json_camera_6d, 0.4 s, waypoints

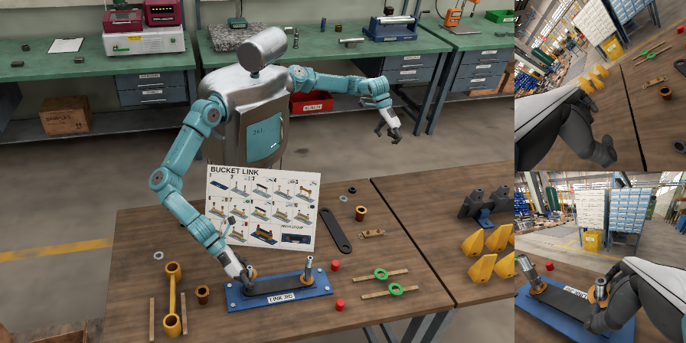R -19 333 1210, 60 51 62, 25 61 -75, 26, tips 16 19 107, 16 75 108, 7 45 64. L 527 -127 1540, -2 79 62, -61 -50 62, 33, tips 15 -14 109, 15 -80 110, 7 -44 74. Base. Camera 1118, 2 -79 -62
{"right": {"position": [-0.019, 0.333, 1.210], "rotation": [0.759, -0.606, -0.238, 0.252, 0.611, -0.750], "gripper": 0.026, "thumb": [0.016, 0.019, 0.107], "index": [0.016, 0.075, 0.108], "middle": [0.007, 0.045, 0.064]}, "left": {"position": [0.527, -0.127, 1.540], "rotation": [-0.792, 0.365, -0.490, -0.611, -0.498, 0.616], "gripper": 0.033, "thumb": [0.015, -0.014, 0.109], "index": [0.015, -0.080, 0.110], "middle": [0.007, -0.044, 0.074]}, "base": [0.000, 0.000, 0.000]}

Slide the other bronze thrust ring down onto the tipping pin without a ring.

{"right": {"position": [-0.023, 0.333, 1.210], "rotation": [0.759, -0.606, -0.238, 0.253, 0.611, -0.750], "gripper": 0.011, "thumb": [0.016, 0.022, 0.106], "index": [0.017, 0.071, 0.107], "middle": [0.007, 0.045, 0.064]}, "left": {"position": [0.528, -0.127, 1.540], "rotation": [-0.792, 0.365, -0.490, -0.611, -0.498, 0.616], "gripper": 0.033, "thumb": [0.015, -0.014, 0.109], "index": [0.015, -0.080, 0.110], "middle": [0.007, -0.044, 0.074]}, "base": [0.000, 0.000, 0.000]}
